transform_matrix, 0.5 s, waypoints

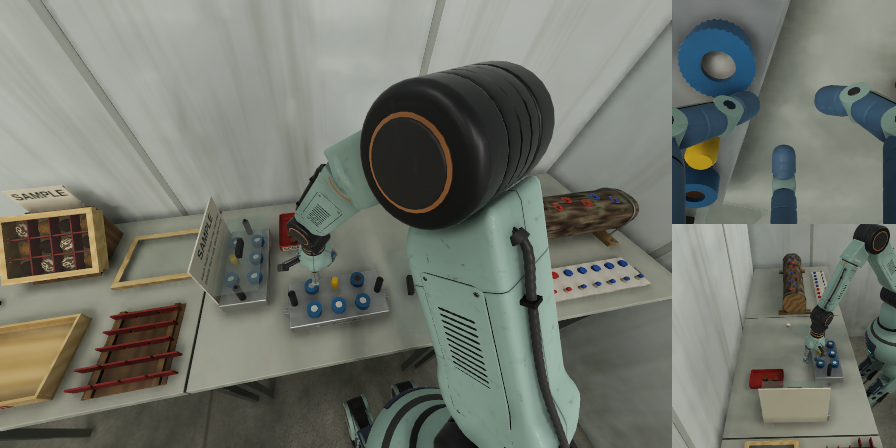R 415 150 900, 16 -4 -99, 95 -25 16, 44, tips 0 -27 145, 28 15 146, -27 16 147. Base. Camera 48 190 1519, 63 -17 -75, -25 -97 0
matrix: 0.257 0.953 0.159 0.415 0.966 -0.254 -0.040 0.150 0.002 0.164 -0.986 0.900; gripper: 0.044; thumb: 0.000 -0.027 0.145; index: 0.028 0.015 0.146; middle: -0.027 0.016 0.147
base: 0.000 0.000 0.000

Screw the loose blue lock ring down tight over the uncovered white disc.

matrix: 0.075 0.991 0.115 0.374 0.997 -0.075 -0.006 0.175 0.003 0.115 -0.993 0.900; gripper: 0.049; thumb: 0.000 -0.036 0.148; middle: -0.027 0.015 0.147
